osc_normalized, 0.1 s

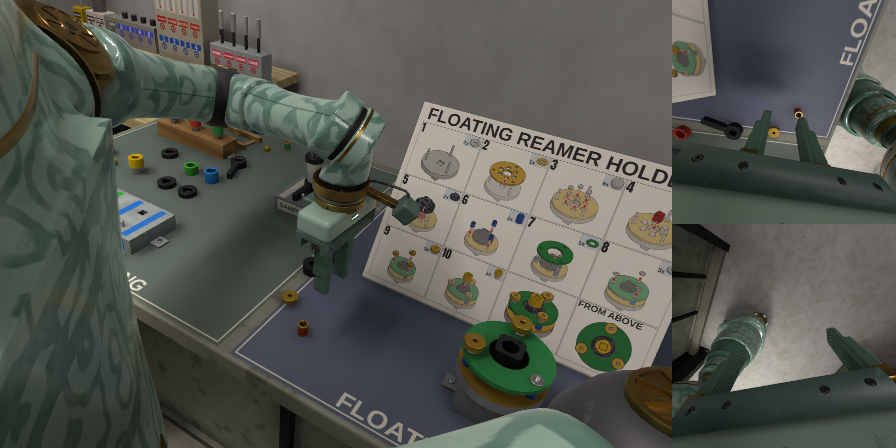R 320 -477 224, 0 0 -100, 0 -100 0, 110. L 350 240 97, 0 0 -100, -72 -69 0, 34. Base. Camera 221 -260 526, 21 81 -55, 98 -19 8

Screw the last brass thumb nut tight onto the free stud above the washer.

[0.000, 0.000, 0.000, 0.000, 0.000, 0.000, -1.00, -0.061, 0.061, -0.020, -0.005, 0.004, 0.110, 0.39, 0.000, 0.000, 0.000]
